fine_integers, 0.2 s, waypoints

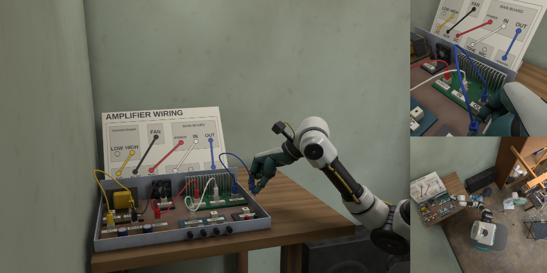R 537 -297 85, 27 38 -88, 84 -54 3, 1, tips 15 35 124, 16 58 126, 6 45 63, -10 43 56, -22 42 51. Base. Camera 212 558 440, 48 -85 -22, -87 -49 -2
53691,-29674,8457,-25076,-13924,-6438,149,1528,3494,12443,1580,5788,12553,642,4497,6267,-1006,4338,5559,-2214,4235,5050,0,0,0

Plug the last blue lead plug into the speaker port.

54274,-27631,8758,-25252,-11263,-8475,47,1717,4663,12106,1774,4650,12173,634,4517,6328,-1037,4271,5589,-2155,4189,5086,7,1,3
